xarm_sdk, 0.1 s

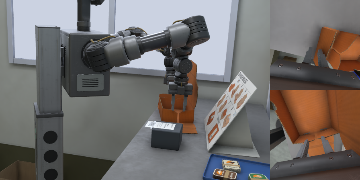R 475 -169 78, -2 1 -100, 93 -38 -2, 43. L 589 152 47, -8 -24 -97, -33 -91 25, 20. Base. Camera -254 -1545 500, 34 92 -22, 94 -33 4
right.set_servo_cartesian([474.6, -168.5, 77.7, -178.9, -0.3, 67.8])
right.set_gripper_position(329)
left.set_servo_cartesian([588.6, 152.0, 47.0, 165.5, -0.2, -19.9])
left.set_gripper_position(153)
base.move(0.0, 0.0, 0.0)

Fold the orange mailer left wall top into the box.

right.set_servo_cartesian([475.0, -169.6, 66.5, -178.4, 0.0, 67.7])
right.set_gripper_position(344)
left.set_servo_cartesian([590.1, 151.8, 30.8, 165.1, 0.3, -19.7])
left.set_gripper_position(155)
